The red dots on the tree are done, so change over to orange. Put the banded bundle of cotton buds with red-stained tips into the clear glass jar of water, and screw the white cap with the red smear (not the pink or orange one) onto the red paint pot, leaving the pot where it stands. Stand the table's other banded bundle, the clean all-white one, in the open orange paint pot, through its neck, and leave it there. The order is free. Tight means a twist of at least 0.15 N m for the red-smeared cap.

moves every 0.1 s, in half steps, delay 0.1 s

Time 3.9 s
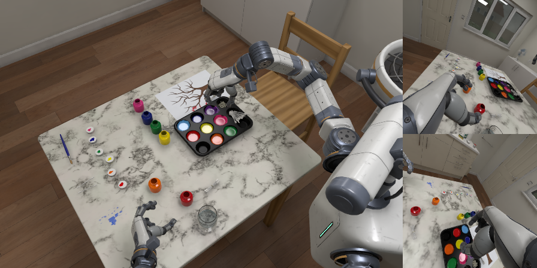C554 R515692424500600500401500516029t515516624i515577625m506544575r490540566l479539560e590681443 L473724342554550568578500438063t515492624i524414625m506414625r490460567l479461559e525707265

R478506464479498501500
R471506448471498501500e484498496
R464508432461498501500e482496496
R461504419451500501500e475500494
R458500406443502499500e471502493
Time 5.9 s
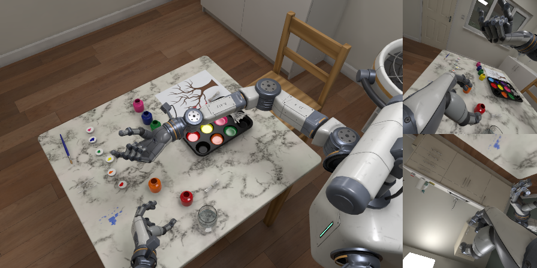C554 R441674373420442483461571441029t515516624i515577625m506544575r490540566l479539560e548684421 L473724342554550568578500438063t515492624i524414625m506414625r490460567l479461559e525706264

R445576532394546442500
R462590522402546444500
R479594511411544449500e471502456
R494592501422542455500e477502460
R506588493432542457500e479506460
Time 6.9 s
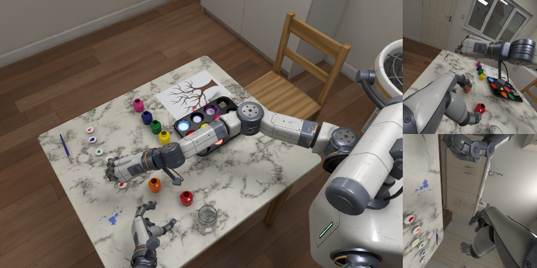C554 R434720379441554560429501430029t515516624i515577625m506544575r490540566l479539560e536687401 L473724342554550568578500438063t515492624i524414625m506414625r490460567l479461559e525706264

R508518494488510491500
hold
hold
R500500500
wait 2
R500506500 L500506500
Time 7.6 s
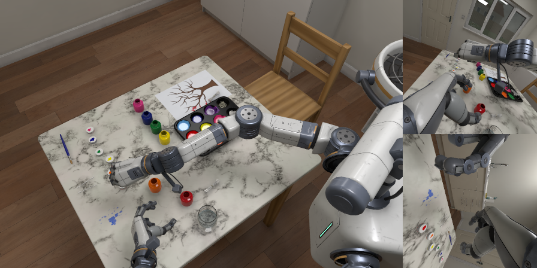C554 R436723378448562559425500434029t515516624i515577625m506544575r490540566l479539560e536688400 L473724342554550568578500438063t515492624i524414625m506414625r490460567l479461559e525706264

R500518500e500518500 L500518500e500516498
R500534500e500534500 L500534500e500532498
R500544500e500544500 L500544500e500542500
R500550500e500546500 L500550500e501544502
R500548500e500544500 L500548500e501544502
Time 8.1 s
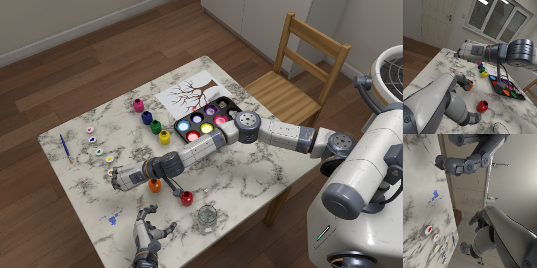C554 R436733378448562559425500434029t515516624i515577625m506544575r490540566l479539560e536697400 L473733342554550568578500438063t515492624i524414625m506414625r490460567l479461559e525715265

R500542500e500540500 L500542500e500540500
R500538500e500538500 L500540500e500540498
R500538500e500540500 L500538500e500540498
R500538500e500540500 L500538500e500540500
R500538500e500540500 L500538500e500540500
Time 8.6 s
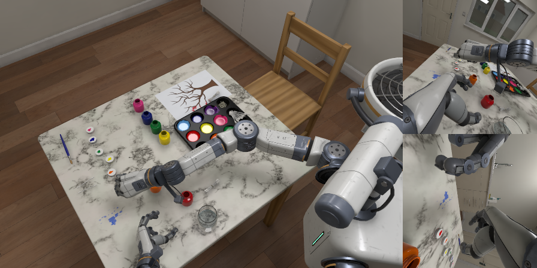C554 R436744378448562559425500434029t515516624i515577625m506544575r490540566l479539560e536708400 L472745342554550568578500438063t515492624i524414625m506414625r490460567l479461559e525726264

R500542500e500542500 L500542500e500542500
R500542500e500544500 L500544500e500544500
R500542500e500542500 L500542500e500542500
R500536500e500538500 L500536500e500538498
R500526500e500532500 L500526500e499532498
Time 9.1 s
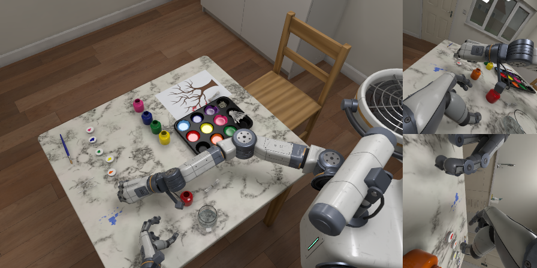C554 R436755378448561559425500434029t515516624i515577625m506544575r490540566l479539560e536719400 L473756342554550568578500438063t515492624i524414625m506414625r490460567l479461559e525737264

R500510500 L500510500e499516498
Le500504500
hold
hold
hold
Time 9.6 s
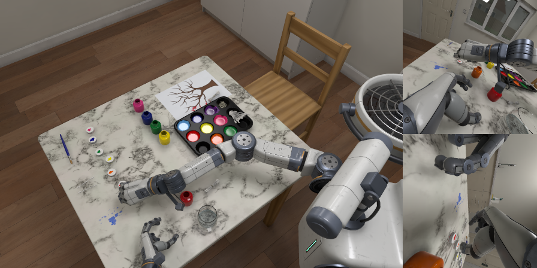C554 R436756378448561559425500434029t515516624i515577625m506544575r490540566l479539560e536721400 L473757342554550568578500438063t515492624i524414625m506414625r490460567l479461559e525739264

R494510509
R485520521
R476532531
R471536538
R470538540
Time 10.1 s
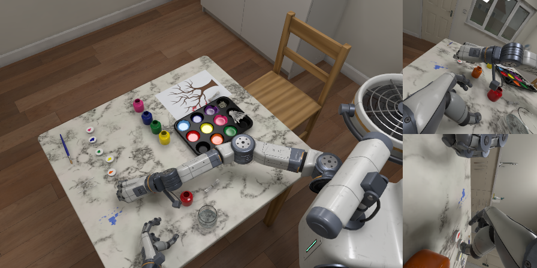C554 R431762384448562559425500434029t515516624i515577625m506544575r490540566l479539560e535724397 L473757342554550568578500438063t515492624i524414625m506414625r490460567l479461559e525739264

R476536533
R485532519
R494528507
R498518500
R500514502
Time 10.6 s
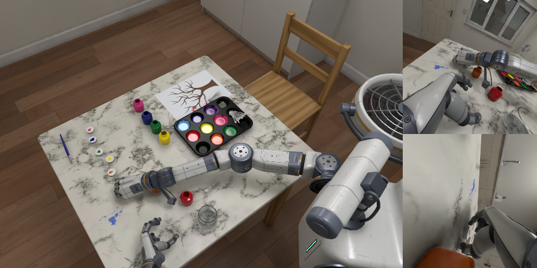C554 R428770389448561559425500434029t514516624i515577625m506544575r490540566l479539560e534728392 L473757342554550568578500438063t515492624i524414625m506414625r490460567l479461559e525739264

R500512502i500500501
Rt502500501
hold
Rt503501501
Rt503506500i501495500
R501508502t502506500i500494500
R501504502
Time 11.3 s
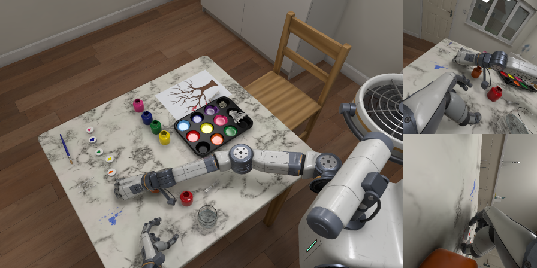C554 R428770389447561559425500434027t513518625i514575626m506544575r490540566l479539560e534728392 L473757342554550568578500438063t515492624i524414625m506414625r490460567l479461559e525739264

Rt502506500i501493500
Rt502505500i501493500
Rt502505500i501493500
Rt502505500i501492500
Rt502506500i501492500
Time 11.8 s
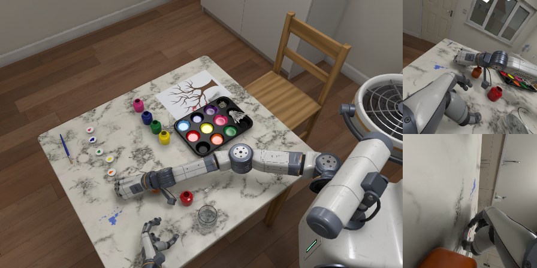C554 R428770389447561559425500434018t514523625i515569626m506544575r490540566l479539560e534728392 L473757342554550568578500438063t515492624i524414625m506414625r490460567l479461559e525739264

Rt502504499i501493498
Rt502511497i502487496m500500497r500501498l500500498
R501498502t503517495i503482494r500500497
R502488500t503519495i503482494m500500497l501500497
R502472500t502515496i502485495m500500497r500500497l501501497
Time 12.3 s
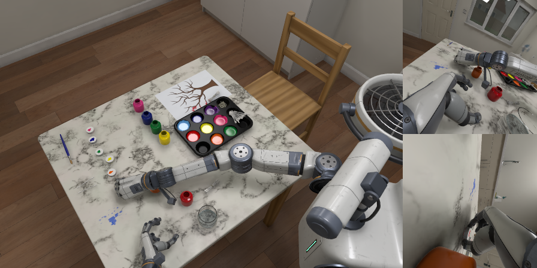C554 R428769389448561559425500434015t515525624i515566626m506544572r490540563l479539558e534728393 L473757342554550568578500438063t515492624i524414625m506414625r490460567l479461559e525739264

R506456499500496500500t500510498i501490497m500500497r500500497
R519442496500488500500t500508498i501492498m500500497r500500497l501500498
R539434493500478500500m500500497r500500497l500500498
R562432490500468500500t500509498i501490498m500500497l500500498e541466596
R579440488500458500500t501512497i502488497m500500497r500501498l500500498e556464601
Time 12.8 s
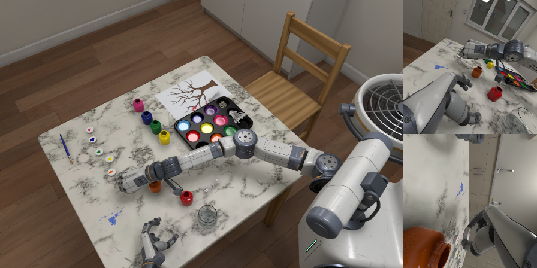C554 R436753387439561550436500423016t514524624i515567625m506544567r490540559l479540554e540721409 L473757342554550568578500438063t515492624i524414625m506414625r490460567l479461559e525739264

R594460485500448500500t501514497i502486496m500500497r500501498l500501498 L504502509
R606478484500442498500t501516497i502485496m500500497 L507504522
R611490483500438498500t501517496i502483495m500501498r500501499 L514506544
R611498481500436498500t502518496i503482495r500501499l500501499 L520508562
R611500481498436500500m500501499 L524512571
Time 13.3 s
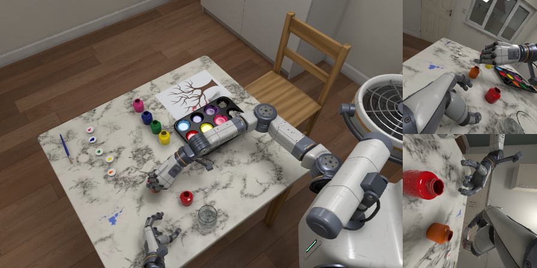C554 R463747381422561513484501401016t514525624i515567625m507545563r490541557l478541552e560719431 L476758351554550568578500437063t515492624i524414625m506414625r490460567l479461559e525741267

R611500481498436500500r499501499 L526514574
R601502482500440500500 L528514564
R586504483500446500500 L530514554e499504512
R558508489498464500500 L529514544e501502506
R532512493499478498500 L526514537e503506507
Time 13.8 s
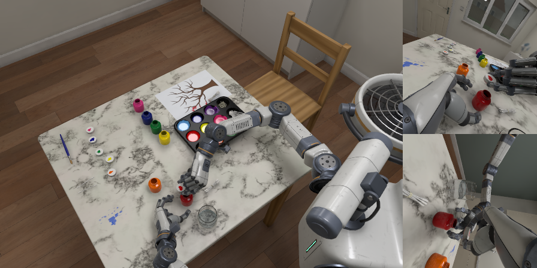C554 R487748375425561474532500405016t514525624i516567626m507545562r490542556l478542551e572725438 L483762367554550568578500437063t515492624i524414625m506414625r490460567l479461559e524743272

R513512497t501515496i501485495r500501499 L522514528e503510507
R502508499t501510498i501490497 L516512520e503508505
Rt501508498i501491498r500501500 L511510513498500500500e501506504
R500502500m500500501 L506506508
Ri501491498
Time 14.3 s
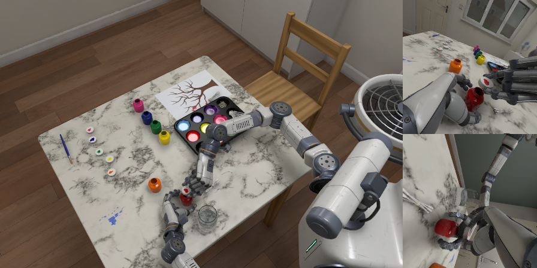C554 R489750374427562471536500407017t514524624i515567626m507545563r490543556l478542551e572725438 L488765372554550568578500438063t515492624i524414625m506414625r490460567l479461559e525745274

hold
hold
L501504504t500495500i500505500m500505500
L503506507
Lt500495500i500505500m500505500l500500501
L501504502t500496500i500505500m500505500
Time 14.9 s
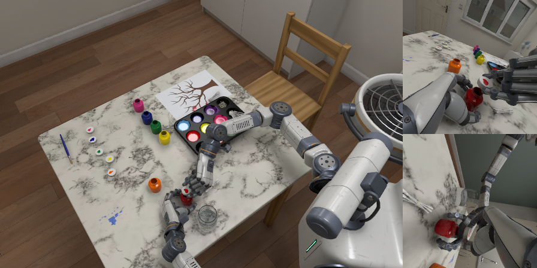C554 R489750374427562471536500407017t514524624i515567626m507545563r490543556l478542551e572725438 L488765373554550568578500438055t515488624i524418625m506418625r490460567l479461559e525745274

Lt500496500i500505500m500505500
Lt500496500i500505500m500505500
Lt500496500i500505500m501505500r500500499
Lt500496500i500505500m501505500
Lt500496500i500505500m500505500
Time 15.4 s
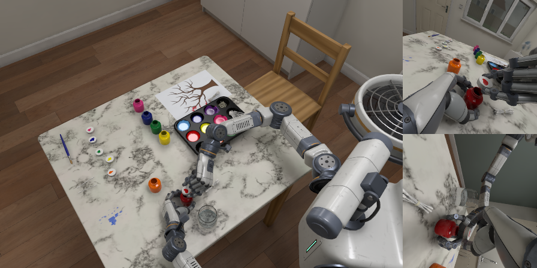C554 R489750374427562471536500407017t514524624i515567626m507545563r490543556l478542551e572725438 L488765373554551567578500438043t515483624i524425625m506425625r490460566l479461560e525745274

R500504500 Lt500501500i500502500m500501500
R500512500 Lt500489498i499504499m500505498r500500499l500499499
R498518501 Lt501477495i499509498m500510496r500500497l500500498
R498522501 Lt503467491i498514497m499514495l501500497
R498524500e502502500 Lm499514495r500500497l501500497
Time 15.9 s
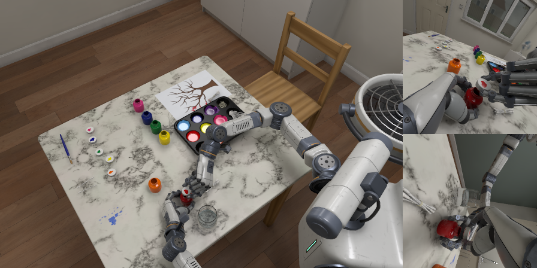C554 R489753374427562471536500407017t514524624i515567626m507545563r490543556l478542551e572727438 L488765373554551567578500438038t515481624i524428625m507428625r490460564l479461558e525745274

R500520500 Lt503468491i498516496m499516495r500500497
R500516502 Li499516496l500500498
R500514500 Lr500500497l500500498
R498510500t500508499
Li498515496r499500497l500499498
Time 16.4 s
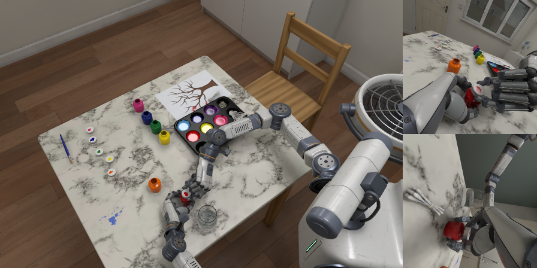C554 R489757374427562471536500407017t514525624i515567626m507545563r490543556l478542551e572728438 L488765374554550567578500437037t515481624i524429625m506428625r491460560l479461554e525745274

Rt501510498i502489497
Rt501511498i502487497
Rt501513497i502485496 Lr500499498l500499499
R500502500t500507498i501492498
R500500500t500501500i500499500
R500498502t500498500i500502500 Lt502468490r500498499l500499499
Rt500496500i500504500
R498496500504500491500t501494500i501507500m500500502r500499502l500499501
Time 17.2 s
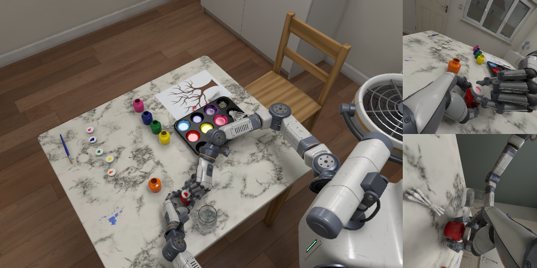C554 R489757374427562471536500407019t513523624i514569626m507545563r490543556l478542551e572727438 L488765374554550568578500438037t515481624i524428625m506428625r490458556l478458551e525746274

R497494497514500468500t501496500m500499505r500497503
R493492496520498449500t501498500i500503500m500498507r500499503l501498505
R491492496523500444500t501500500m500499507r500499506l501499504
R491494496523500444500m500500505
R491496496523500444500i500499500m500500503r500500504l500500502e421460432 Le500500500
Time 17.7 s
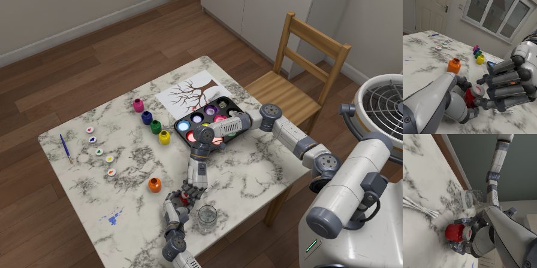C554 R488756374455587482537500407025t514519624i515575626m507543571r490541562l478540556e555720428 L488765373554550568578500438037t515480624i524428625m506428625r490458556l478458551e525746274

R491498496521500447500m500500502r500500502e424464423
R491498496520500451500r500500502l500500502
R490500498518500457500
R494500499512500474500l501500502
Rr500500501
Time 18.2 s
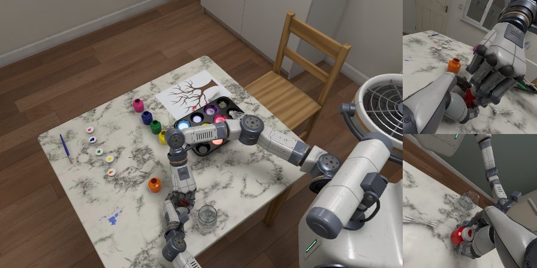C554 R488756374498600499537499407025t515519624i515574626m507543574r490541565l478540558e539714407 L488765373554550568578500438037t515480624i524428625m506428625r490458556l478458551e525746274

hold
R498500500500500500500
hold
hold
Rt500505500i500494500
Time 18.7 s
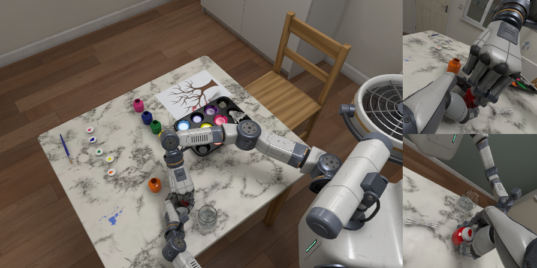C554 R488756374500600500537500407025t515519624i515574626m507543574r490541566l479539559e539714406 L488765373554550568578500438037t515480624i524428625m506428625r490458556l478458551e525746274

hold
Ri500493500
Rt500504500i500493500
Rt500499500i500493500 Lt501469490
Rt501505499i501494498
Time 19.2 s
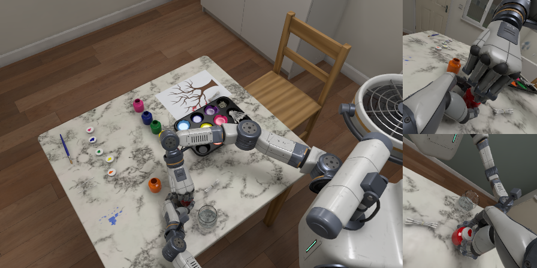C554 R488756374500600500537500407018t515522625i515567626m507543574r490541566l479539559e539714406 L488765373554550568578500438037t515480624i524428625m506428625r490458556l478458551e525746274

Rt501512497i502488496m500500497r500500497l500500498
R500502502t502519495i503483494
Rm500500497r500500497l501500497
R500504500m500500497r500500497
R500506500500506500500i502483495m500500497l501501498
R500506502500536500500m500500497r500500497l500500498
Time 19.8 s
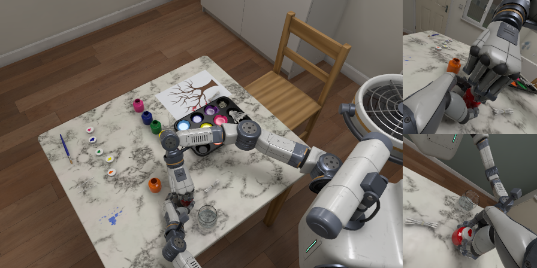C554 R488756374500600500536500407015t515525624i515566625m507544570r490541562l479540556e539714407 L488765374554550568578500438037t515480624i524428625m506428625r490458556l478458551e525746274

R500506502500572498500
R500506502500592498500m500500497r500500497l500500498e564496587
R501504502500596498500
R501504502500594500500t502516496m500500497r500501497l500501498
R501506502498592500500e553474545
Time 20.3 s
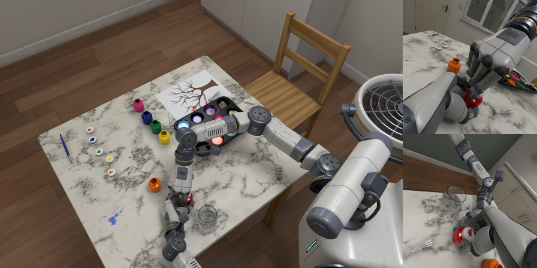C554 R488757374500600501468501405015t514525624i515567625m507544565r490541559l479540553e553712426 L488765374554550568578500437037t515480624i524428625m506428625r490458556l478458551e525746274

R501506502498588500500
R501506502499580498500i503482494m500501498r500501499l500501499
R501506502500578498500
R503506503500576498500
R503506503500576498500r499501499e492490492
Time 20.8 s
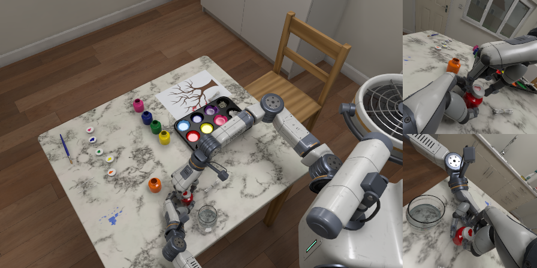C554 R488757374500600500411500455015t514525624i515567625m507545563r490542557l478541551e559704429 L488765374554550567578500437037t515480624i524428625m506428625r490458556l478458551e525746274

R501506502500584498500
R502506500500592498500
R502506500500596498500
R501506502500598498500
R502506500502596499500
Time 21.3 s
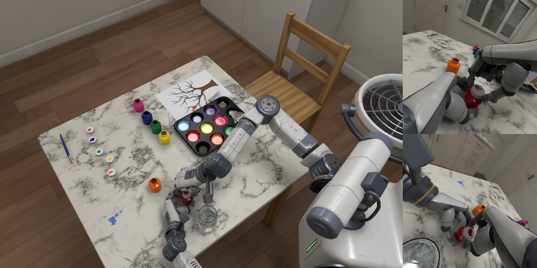C554 R487757374500600499406500534015t515526624i515567625m507545562r489543556l478542551e550701420 L488765374554550567578500437037t515481624i524428625m506428625r490458556l478458551e525745274

R504506501502592499500e452482425
R504506501500564498500
R504504499500528498500
hold
R502506499
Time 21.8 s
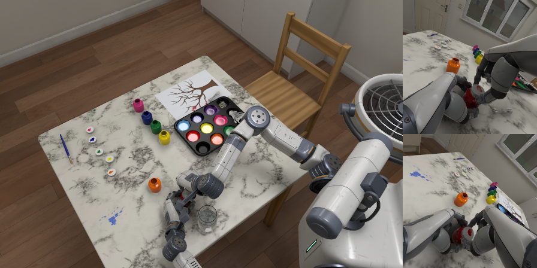C554 R487757374499600500438500578015t516525624i515567625m507545562r489543556l478542551e543699409 L488765374555550567578500437037t515481624i524429625m506428625r490458556l478458551e525746274

Rt500513497i502484496
R502504499t500505499i501493499
R504502501500498498500t500499500i500501500
R502502500500468498500t500497500i500502500
R502504500500430498500t500495500i500504500
R502502500500408500500e550506569
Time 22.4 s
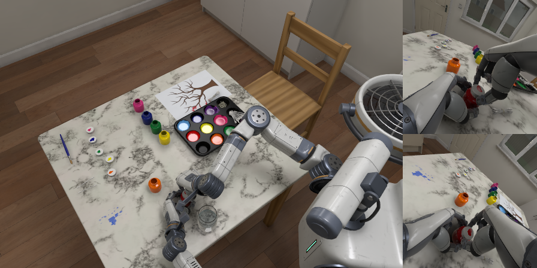C554 R488757374500600500426500567019t516523624i515570626m507545562r489543556l478542551e546700415 L488765374554550567578500437037t515481624i524429625m506428625r490458556l478458551e525746274

R500500498500406502500t500498500
R500498500500406502500
R500500500500406500500
R500500500500410500500e535518535
R500498500500420502500i500500499
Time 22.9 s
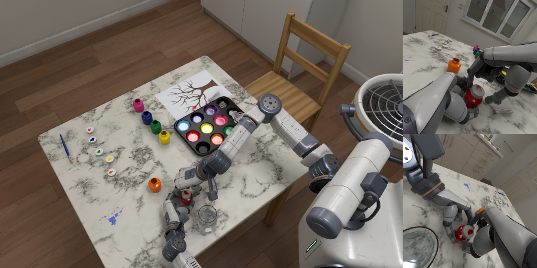C554 R488757374501600500401501485023t516521624i515573626m507545562r489543556l478542551e558704428 L488765373554550568578500438037t515481624i524429625m506428625r490458556l478458551e525746274

R500498502500424502500
R498500501500424502500
R498500501500424502500e486542497
R500500500500418500500i500501500m500500501r500500501e469552483
R500502500500408500500m500499505r500498503l500500503
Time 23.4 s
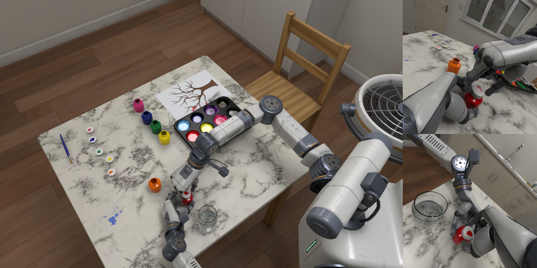C554 R488757374500600500435500424023t516521624i515573625m507545562r489543556l478542551e556713428 L488765373554550568578500438037t515481624i524429625m506428625r490458556l478458551e525745274

R500502500500404502500t499499501i500501501m500498507r500498506l500499504
R500500500500404502500m500498507r500499504l501498506
R500502500501404502500m499500506
R498502500501408502500m499501505r500500502l500500502e437484407
R500500500502436500500l500500502
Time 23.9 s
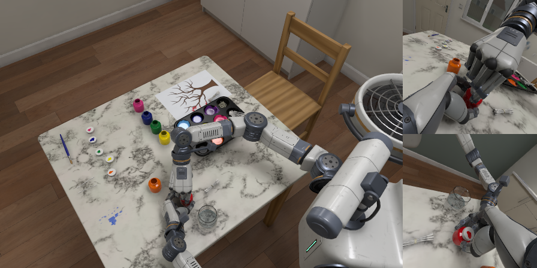C554 R488757374500600499518499402024t515519625i515574626m506543572r490541561l478540557e541716411 L488765373554550568578500438037t515481624i524429625m506428625r490458556l478458551e525746274

R500498500502474500500r500500502
Rr500500502l501499502
Rr500500502
Rr500500502
hold
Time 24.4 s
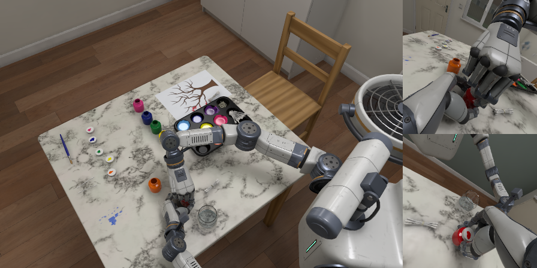C554 R488757374500600500537500407024t515519625i515574626m506543574r490541565l479539560e539715407 L488765373554550568578500438037t515481624i524429625m506428625r490458556l478458551e525746274

R498502501
hold
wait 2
Rt500506500i500494500
hold
R500500502t500506500i500493500
